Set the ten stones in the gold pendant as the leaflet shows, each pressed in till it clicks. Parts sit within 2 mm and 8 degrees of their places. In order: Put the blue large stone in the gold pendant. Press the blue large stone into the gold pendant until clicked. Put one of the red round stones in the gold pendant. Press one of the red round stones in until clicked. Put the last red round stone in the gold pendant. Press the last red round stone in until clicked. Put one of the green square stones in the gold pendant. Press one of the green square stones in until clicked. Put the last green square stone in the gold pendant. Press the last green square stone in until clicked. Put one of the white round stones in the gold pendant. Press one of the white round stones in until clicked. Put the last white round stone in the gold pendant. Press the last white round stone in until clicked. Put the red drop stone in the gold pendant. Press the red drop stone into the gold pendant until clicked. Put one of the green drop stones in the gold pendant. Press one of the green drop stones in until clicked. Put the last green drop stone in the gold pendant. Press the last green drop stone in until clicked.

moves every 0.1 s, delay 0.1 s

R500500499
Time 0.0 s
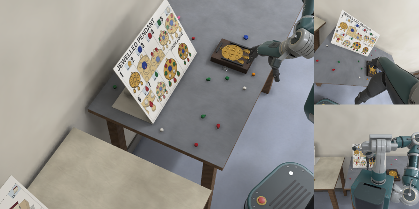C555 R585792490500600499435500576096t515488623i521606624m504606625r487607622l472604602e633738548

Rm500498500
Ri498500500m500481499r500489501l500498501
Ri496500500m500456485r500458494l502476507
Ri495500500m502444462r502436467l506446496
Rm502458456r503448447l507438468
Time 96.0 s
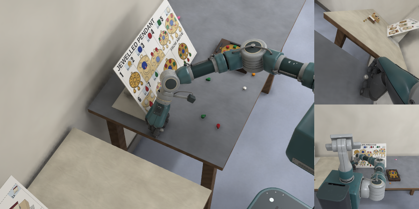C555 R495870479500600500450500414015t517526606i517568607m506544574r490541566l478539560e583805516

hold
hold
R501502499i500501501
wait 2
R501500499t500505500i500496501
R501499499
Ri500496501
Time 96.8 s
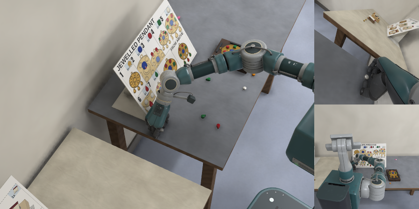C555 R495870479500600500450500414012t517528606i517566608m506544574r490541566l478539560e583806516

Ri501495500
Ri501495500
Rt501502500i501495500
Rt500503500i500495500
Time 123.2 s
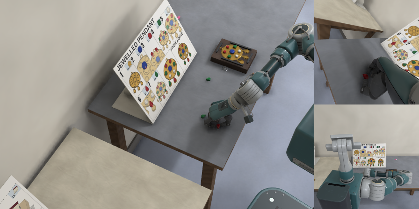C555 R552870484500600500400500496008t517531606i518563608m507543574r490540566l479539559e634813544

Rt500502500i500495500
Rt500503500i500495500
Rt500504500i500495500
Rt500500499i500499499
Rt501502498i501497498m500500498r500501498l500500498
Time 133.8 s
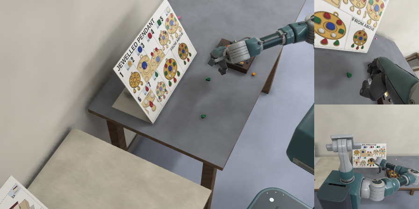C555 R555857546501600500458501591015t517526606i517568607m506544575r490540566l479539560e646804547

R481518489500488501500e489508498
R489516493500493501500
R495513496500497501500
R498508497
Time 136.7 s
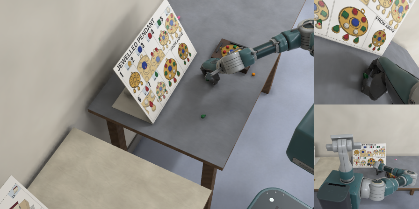C555 R548870542500600500444500583004t517532607i519559609m506544575r490540566l479539560e641810546

Rt501503498i501496497m500500497r500500497l500500497
Rl501500497
Rt501504498i501495498m500500497r500500497
Rt500504498m500500497r500500497l501501497
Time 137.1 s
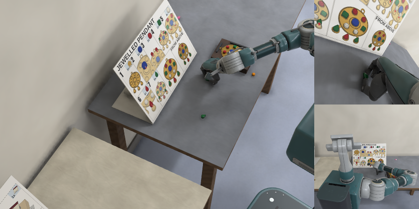C555 R548870542500600500444500583003t518533606i519558608m506544572r490540563l479539557e641810546

Rm500500497
R500498499m500500497r500500497
R500493499m500500497r500500497l500500498
R501486499
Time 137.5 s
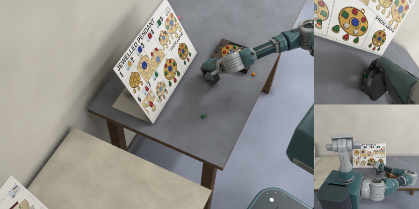C555 R548869542500600500444500583002t518534606i519558608m506544569r490540560l479540554e641810546

R507479502501503500500m500500497r500501498l500500498
R515475505500507500500
R527476509500512499500m500500497r499501499l500501499e518485503
R535480513500516499500
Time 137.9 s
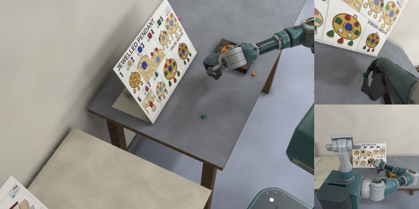C555 R550863544500600500447500585002t518534606i519558608m506544566r491540558l479540552e644807547

R539486514500518500500m500501498r499501499l500501499
R539492514500518500500
R539497514500518499500
R537501514500518499500r500502499l500501499
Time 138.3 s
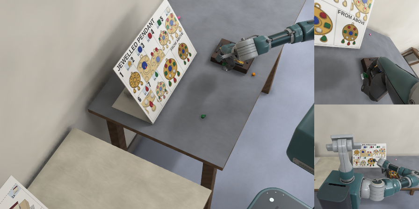C555 R567855551499600500472500596003t518534606i519558608m506545563r490542557l478541551e655802547

R532504512500515500500
R526506509500512500500
R518507505501508499500
R510507502501504499500
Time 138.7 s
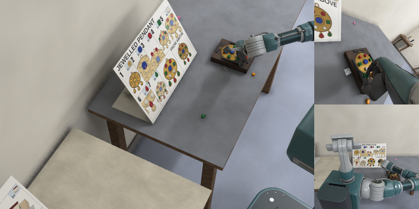C555 R581857557499600500495500600003t518534606i519558608m506545563r490543556l478542551e665802546

R504506500500502499500
R502503500
hold
hold
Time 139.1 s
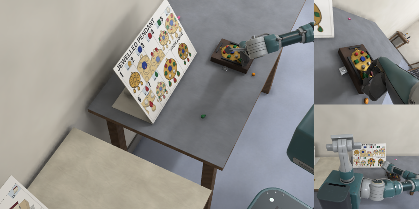C555 R584859558500600500499500600003t518534606i519558608m506545563r490543556l478542550e666802546

hold
R499500499500501500500
R498500499500502500500
R498501498
hold
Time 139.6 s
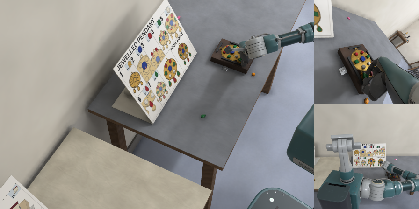C555 R584860559501600500500500600003t518534606i519558608m506545563r490543556l478542550e665803546

R500502499
R500502499
R500502499
Re501495501
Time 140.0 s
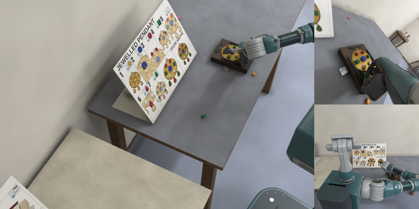C555 R584860558501600500501500600003t518534606i519558608m506545563r490543556l478542550e665803546

hold
hold
hold
Rt500502499
R500497498t500501500i500498500
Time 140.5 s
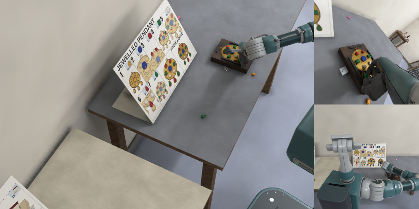C555 R584861558501600500500500600003t518534606i519558608m506545563r490543556l478542550e665802546

R500495499t500499500i500501500
R500493499t500499500
R499494500t500498499i500502499
R499496500t500498500i500502500
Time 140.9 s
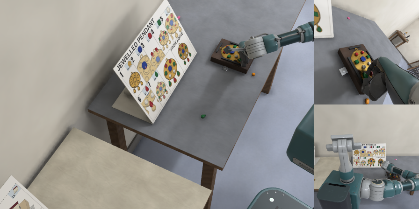C555 R584859558500600500501500600005t518533606i519559608m506545563r490543556l478542550e665801546

R499498499t500498500i500502500
Rt500499500i500502500m500499502r500499502l500499501
R500499499t500501500m500499506r500498503l500499503
Rt500501500i499501500m500498507r500498507l501498506
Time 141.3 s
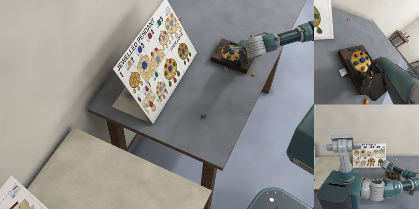C555 R583858559501600500501500600008t518531606i519562608m506545563r490543556l478542551e664801546

Rm500499507r500500505l501499504
Rm500500506r500499503
Rt500505500i501495500r500499504l500499504
hold
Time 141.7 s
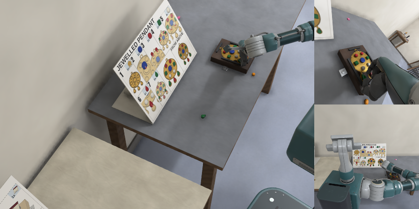C555 R583858559500600500500500600006t518531606i518563608m506543572r490541562l478540556e665801546

Ri501494499
Ri500495499
Ri500495500
Rt499501500i500495500l501500500
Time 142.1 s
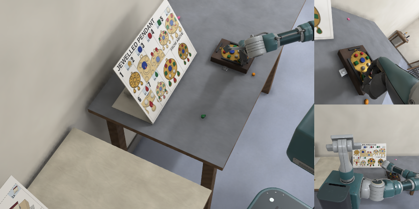C555 R583858559501600500501500600000t518536606i519557608m506543574r490540566l478539559e665801546

Rt500502500
Rt500503500
R500501498t500504500i500498500
R500503498t500504500
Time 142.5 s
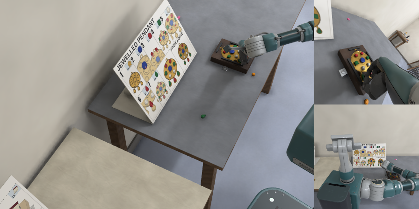C555 R583858559501600500501500600000t518538606i519552608m506543574r490540566l479539559e665801546

R500505499t500504500
R500507499t500502498i500497498m500500499r500500499l500500499
R500509498t501504497i501495497m500500498r500500498l500500498
R500511498t502510494i502490494m500500497r500500497l500500497
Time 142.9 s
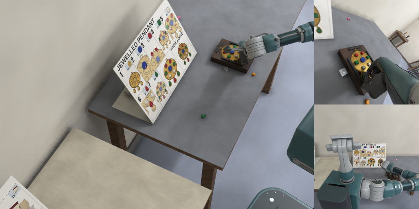C555 R583859559500600500501500600000t517540606i519552607m506543574r490540566l479539559e664802546

R500511498t503515492i503486492m500500497r500500497
R500512498m500500497r500500497l501501497
Rm500500497r500500497
R500512498499500499500m500500497r500500497l501501498
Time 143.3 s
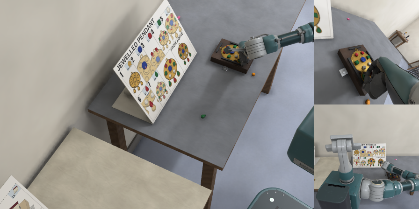C555 R583860559499600501501499600000t517540604i520551606m507543570r490540562l479539556e665802546

Rm500500497r500501497l500500498
Rm500500497l500500498
Rm500500497r500501497l500500498
R500509498t502512494i502489494m500500499r500500499
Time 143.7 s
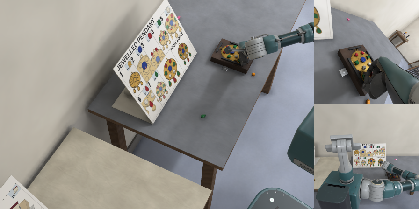C555 R583860559499600501501499600000t517540604i520551606m507543566r490541558l479540553e665802546

R500502498t501502499i500500499m500500502r500500502l500500502
R497494495t500492500i498513502m500500505r500499505l500499503
R492484488t500486503i498517502l500499506
R484479477i498515502
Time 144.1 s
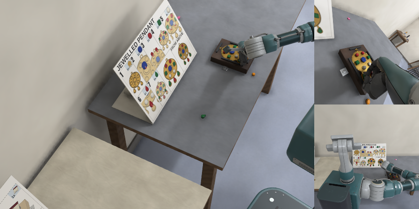C555 R582858558500600500501500600000t518537604i519557606m507543568r490540561l478540555e664802546

R476483466501501500500t500491503m499500505r500500502l500500504
R470489459t500497500r500500502
R468493457500501500500m500500504r500500502e453504502
R469496457r500500502e450495500
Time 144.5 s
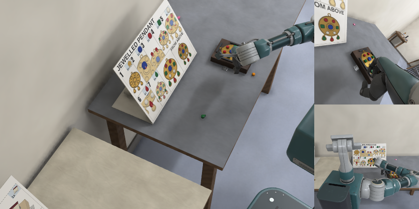C555 R573852545500600501502499600015t517526608i517568608m506543573r490540563l478539559e651804547

R469499457500501500500r500500502e448484499
R469501457e446481495
R469502458500502499500e445479491
R469505458e446477487
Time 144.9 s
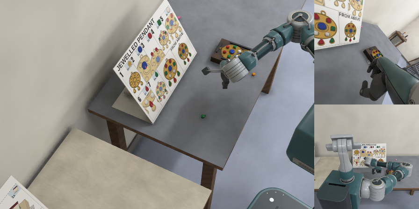C555 R559852524500600500503500600015t517526607i517568608m506543574r490540566l478539559e628799545

R469507458500501500500e446477481
R470510459500501500500e448478477
R471514459
R474517464499501500500
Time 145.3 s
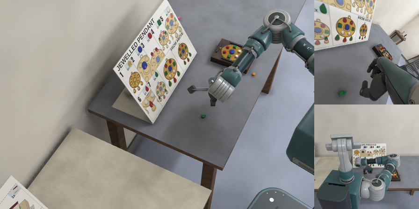C555 R546856505500600501505499600015t517526607i517568608m506543574r490540566l478539559e604789536

R481519473
R487517483
R493515490500500501500
R498511495
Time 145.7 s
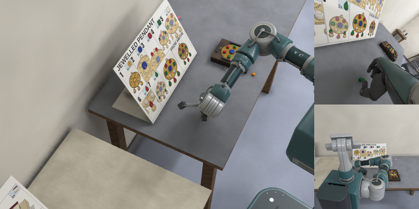C555 R538864495501600500506500600015t517526607i517568608m506543574r490540566l478539559e592795527

R500505498
R500502499e489467493
hold
hold
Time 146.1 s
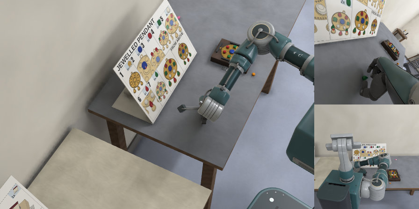C555 R538866494500600500506500600015t517526607i517568608m506543574r490540566l478539559e589791525

hold
hold
hold
hold
R502502499
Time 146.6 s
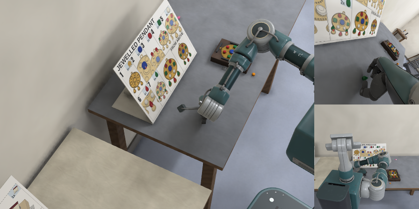C555 R538866494500600500506500600015t517526607i517568608m506543574r490540566l478539559e588788524

R503505499
R502508499
R500508499
R500506499
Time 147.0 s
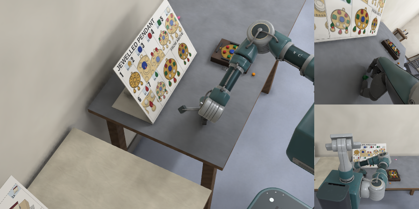C555 R539869494500600500506500600015t517526607i517568608m506543574r490540566l478539559e588790524

R500504499
R500502499
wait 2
R500500499t500505500i500495501
R499498499
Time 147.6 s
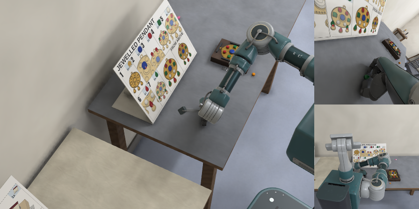C555 R538870494500600500506500600015t517526607i517568607m506543574r490540566l478539559e588791524

hold
Ri501494500
Rt500501500i501494500
Rt500501500i501494500
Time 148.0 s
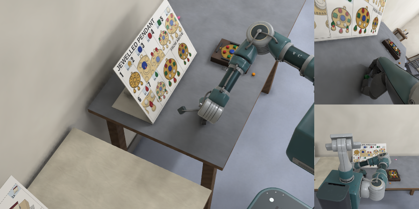C555 R538870494500600500506500600007t517531607i518563608m506543574r490540566l478539559e588791524

Rt500503500i501494500
Rt500499499i500499499
Rt500502498i500497497m500500499r500500499l501500499
Rt501504497i501496496m500500497r500500497l501500497
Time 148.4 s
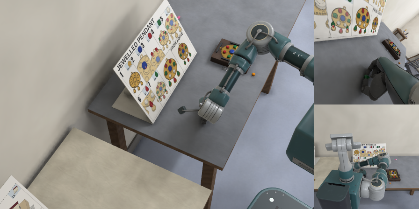C555 R538870494500600500506500600004t517531607i519557609m506543574r490540566l478539559e588790524

Ri501496498
Rt500504499i501495498m500500497r500500497
Rm500500497r500500497l501500498
Rm500500497l501501498
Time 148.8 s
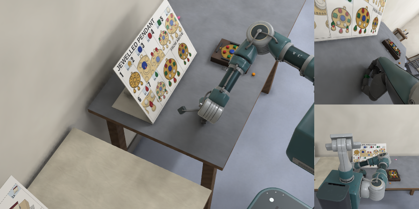C555 R538870494500600500506500600003t518533606i519558608m507543571r490540563l479539557e588790524

Rm500500497r500500497l500500498
R500498499m500500497r500500497l500500498
R500493499
R501487500501499500500m500500497r500501498l500501498
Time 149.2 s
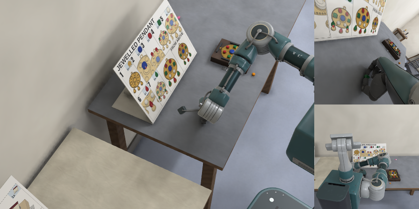C555 R538869494500600500506500600002t518533606i519558608m507543568r491540560l479540554e588790524

R506481507500494500500
R511479514500487500500
R516480523500480500500i501494497m500501498r499501499l500501499e533475523
R519483529500476499500
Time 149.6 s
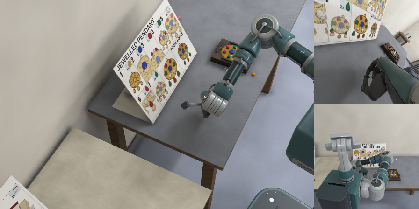C555 R540862498500600500496500600002t518533606i518558608m507543565r491541558l479541552e593785528

R520486532500474499500
R520490532499473500500m500501499r500501499l500501499
R519492532499473500500
R518493532500474500500e562491515
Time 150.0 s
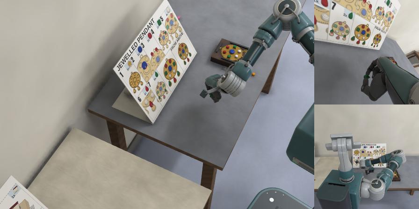C555 R548856512500600500459500591003t518533606i518558608m507545563r490541557l478542552e615776541

R517495532500474500500e562494510
R517495532500473500500
R517496533500473500500e561509503
R517497533500473500500e555512499
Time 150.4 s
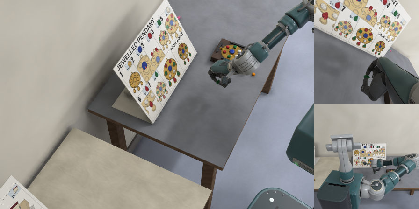C555 R555854527500600500426500567003t518533606i518558608m507545563r490542556l478542551e642774547

R517498532500474500500e547509496
R516498531500474500500e541512495
R516499529500475500500e530510495
R517500527500477500500
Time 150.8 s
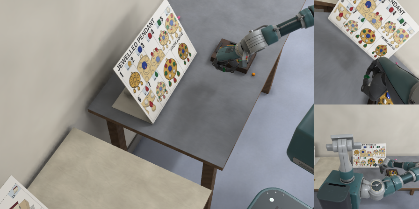C555 R562853542501600500406501534003t518533606i518558608m507545563r490542556l478542551e663779547

R517499526500477501500
R518500525500477500500e516513496
R520501524500476500500e511519498
R524502524500474500500e509517498
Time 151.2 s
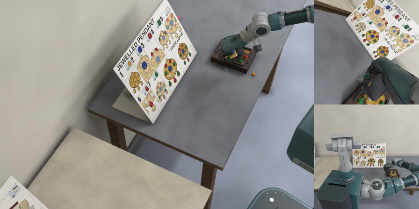C555 R569853555500600500400500500003t518533606i518558608m507545563r490542556l478542551e671782545

R527503524500473500500
R529504522500473500500
R529505520500474500500
R526506516500477500500
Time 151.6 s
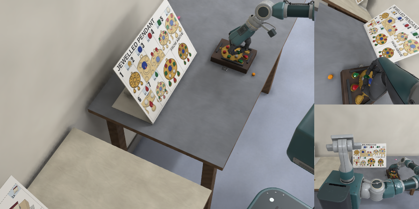C555 R581854567500600500408501462003t518533606i518558608m507545563r490542556l478542551e673788545

R521507511500482500500
R515507507500488500500
R509507504500493500500
R504504501
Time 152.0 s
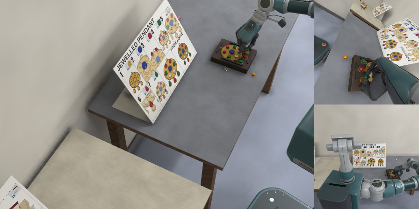C555 R590858573500600500421500438003t518533606i518558608m507545563r490542556l478542551e671790545

R501502499
hold
hold
hold
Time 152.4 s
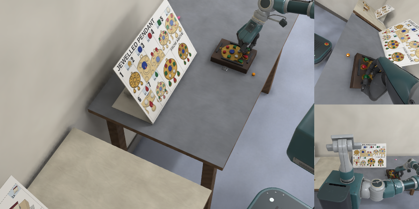C555 R591859574500600500423500436003t518533606i518558608m507545563r490542556l478542551e670791546

R498501498
R496502498
R497502498
R499501498
R500502498
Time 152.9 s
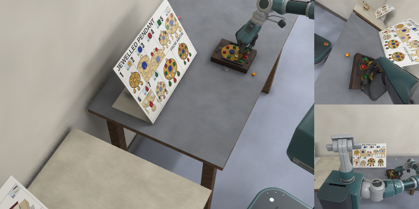C555 R590860573500600500423500437003t518533606i518558608m507545563r490542556l478542551e669791546

R500502499
R500501499
R500501499
hold
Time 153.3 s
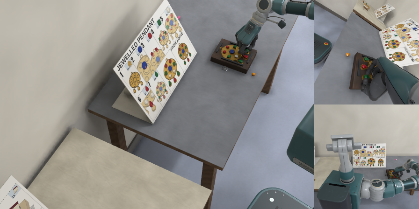C555 R590861573500600500423500437003t518533606i518558608m507545563r490542556l478542551e669791546

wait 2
Rt499501499i500497498
R500499499t499500500i500499500
R500496499t500499500i500501500
R500494499t500498500i500502500
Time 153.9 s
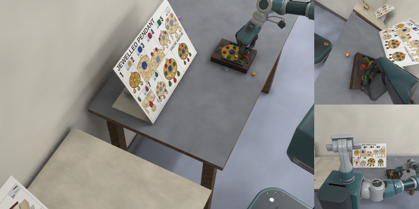C555 R590861573500600500423500436004t518533606i518558608m507545563r490542556l478542551e669791546

R499493499t500497500i500502500
R499495499i500502500
R499497499t500498500
Rt500501500i500503500m500499505r500499504l501498502
